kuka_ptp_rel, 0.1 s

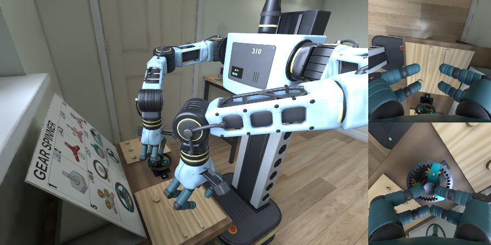R joints 83 9 -102 73 87 -76 14, 496 1 46, 0 0 -100, 63 77 0, 14, tips 19 -15 109, 19 16 109, -19 7 105, -19 -7 105. L joints 98 49 -113 96 97 -76 -129, 475 238 86, -8 -1 -100, 99 12 -8, 29, tips 19 23 109, 19 -22 109, -19 -22 109, -19 23 109. Torso joints 603. Base. Camera 651 480 449, -44 -77 -46, -88 48 3

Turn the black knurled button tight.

R: PTP_REL {A1 0.30, A2 0.69, A3 -0.26, A4 1.57, A5 0.00, A6 0.10, A7 13.23}
R: GRIP(0.0)
L: PTP_REL {A1 0.07, A2 0.01, A3 0.03, A4 0.03, A5 0.04, A6 -0.09, A7 0.01}
